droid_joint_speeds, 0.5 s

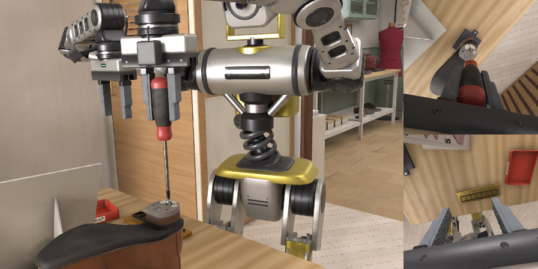R joints 127 63 -103 123 -65 98 -101, 330 -241 333, 0 0 -100, -31 -95 0, 66. L joints 120 -2 -112 49 -53 94 52, 519 -4 370, 0 0 -100, -9 100 0, 29. Torso joints 430. Base. Camera 1068 325 470, -88 -42 -21, -42 91 -4

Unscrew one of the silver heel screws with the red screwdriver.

[0.00, 0.00, 0.00, 0.00, 0.00, 0.00, 0.00, 0.40, -0.09, 0.04, 0.23, 0.01, -0.22, 0.09, -2.19, 1.00, 0.000, 0.000, 0.000, 0.000]
